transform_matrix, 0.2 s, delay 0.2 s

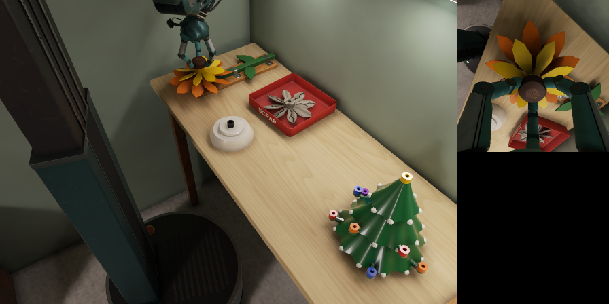R 244 388 116, 0 0 -100, 94 35 0, 43, tips 0 -30 152, 25 15 152, -26 15 152. Base. Camera 138 -679 805, 11 67 -73, 97 -23 -6
matrix: -0.350 0.937 0.000 0.244 0.937 0.350 0.002 0.388 0.002 0.001 -1.000 0.116; gripper: 0.043; thumb: 0.000 -0.030 0.152; index: 0.025 0.015 0.152; middle: -0.026 0.015 0.152
base: 0.000 0.000 0.000

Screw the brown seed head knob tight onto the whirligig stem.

matrix: 0.175 0.985 0.000 0.244 0.985 -0.175 -0.002 0.388 -0.002 0.000 -1.000 0.116; gripper: 0.027; thumb: 0.000 -0.019 0.148; index: 0.012 0.007 0.146; middle: -0.012 0.007 0.146
